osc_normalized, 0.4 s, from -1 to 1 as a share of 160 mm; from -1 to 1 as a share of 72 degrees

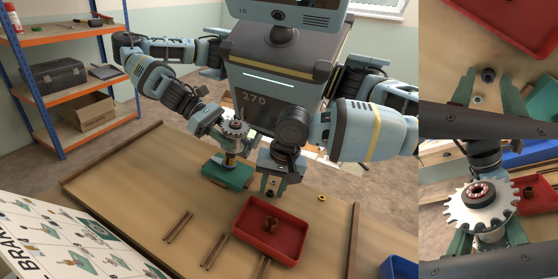R 412 16 144, -3 94 -34, 100 3 0, 40. L 419 148 38, -1 0 -100, 30 -96 0, 36. Base. Camera 874 200 495, -70 -40 -59, -53 84 6

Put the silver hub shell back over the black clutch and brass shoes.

[0.002, 0.002, -0.138, 0.000, 0.000, 0.000, 1.00, 0.000, 0.000, 0.000, 0.000, 0.000, 0.000, 0.35, 0.000, 0.000, 0.000]
